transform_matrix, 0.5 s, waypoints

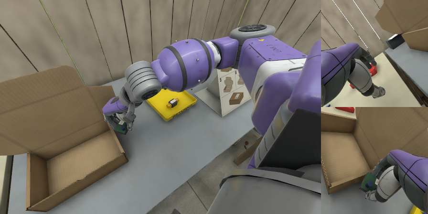R 429 -144 883, -4 0 -100, 90 44 -4, 40, tips 16 16 124, 21 71 125, 4 71 125, -12 70 122. L 438 319 842, 54 -18 -82, -78 25 -57, 60, tips 15 -9 124, 22 -84 126, 4 -84 125, -13 -85 122. Base. Head -46 48. Camera 154 -57 1265, 46 -48 -75, -72 -69 0
right matrix: -0.435 0.899 -0.043 0.429 0.900 0.436 0.003 -0.144 0.021 -0.037 -0.999 0.883; gripper: 0.040; thumb: 0.016 0.016 0.124; index: 0.021 0.071 0.125; middle: 0.004 0.071 0.125; ring: -0.012 0.070 0.122
left matrix: -0.309 -0.779 0.545 0.438 -0.951 0.253 -0.177 0.319 0.000 -0.573 -0.820 0.842; gripper: 0.060; thumb: 0.015 -0.009 0.124; index: 0.022 -0.084 0.126; middle: 0.004 -0.084 0.125; ring: -0.013 -0.085 0.122
base: 0.000 0.000 0.000
head: -0.804 0.843

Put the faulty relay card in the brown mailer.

right matrix: -0.586 0.810 -0.001 0.443 0.810 0.586 -0.003 0.041 -0.001 -0.003 -1.000 0.876; gripper: 0.025; thumb: 0.015 0.047 0.116; index: 0.020 0.052 0.120; middle: 0.005 0.061 0.122; ring: -0.013 0.067 0.121
left matrix: -0.309 -0.780 0.545 0.438 -0.951 0.253 -0.178 0.319 0.001 -0.573 -0.820 0.841; gripper: 0.061; index: 0.022 -0.085 0.126; ring: -0.013 -0.086 0.122
